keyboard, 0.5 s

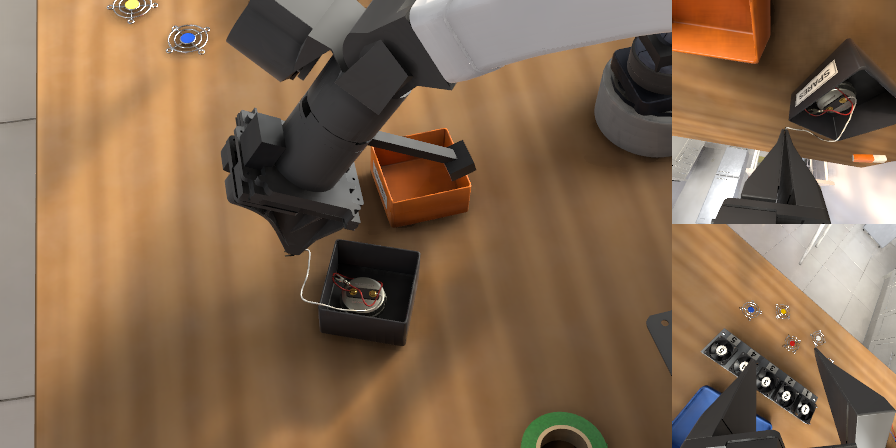R -102 623 911, -62 75 -23, -73 -44 53, 75. L -47 712 522, -52 85 -8, 17 1 -99, 2. Camera 752, -2 80 60, 100 2 0

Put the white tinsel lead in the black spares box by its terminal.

L> d51 r58 s11 k1 e9 j10 x2
